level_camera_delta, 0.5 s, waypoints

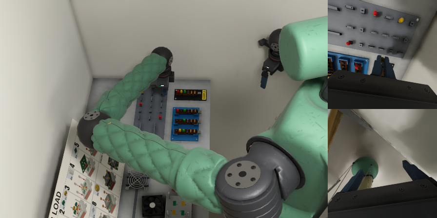R 363 1381 1161, -1 100 0, 68 1 74, 110. L -82 1447 1160, 0 100 1, 8 -1 100, 9. Base. Camera 2359, -5 80 59, 100 6 0

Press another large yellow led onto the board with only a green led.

R500500500 L548500401499499501497 B500500500
